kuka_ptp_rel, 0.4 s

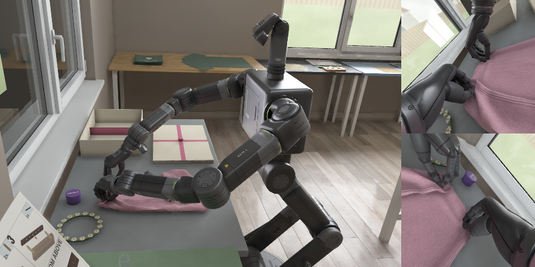R joints 67 29 -87 73 47 -40 38, 607 -107 16, 5 2 -100, 92 38 6, 0, tips 16 40 124, 21 54 125, 4 54 125, -13 49 122, -28 51 110. L joints 60 23 -74 60 99 -27 -44, 615 30 29, 19 -28 -94, -54 77 -34, 3, tips 15 -38 125, 21 -56 125, 4 -56 125, -13 -57 122, -27 -59 109. Torso joints 296. Base. Camera 475 1173 812, -16 -90 -41, -99 15 5

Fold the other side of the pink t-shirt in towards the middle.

R: PTP_REL {A1 0.07, A2 0.05, A3 0.02, A4 0.13, A5 0.00, A6 -0.09, A7 0.03}
L: PTP_REL {A1 0.37, A2 -1.97, A3 0.23, A4 -2.29, A5 0.16, A6 -0.22, A7 -0.63}
L: GRIP(3.6)
